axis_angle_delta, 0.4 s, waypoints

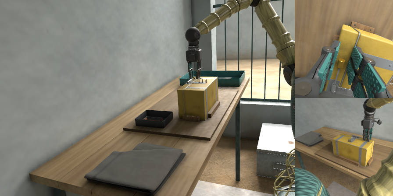R 634 -297 195, 0 0 -100, -89 46 0, 26. Base. Camera 885 1210 529, 3 -96 -28, -100 0 -10

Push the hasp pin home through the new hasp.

position: 0.0 0.0 0.0; rotation: -0.40 -0.91 -0.08 0.1; gripper: 0.0
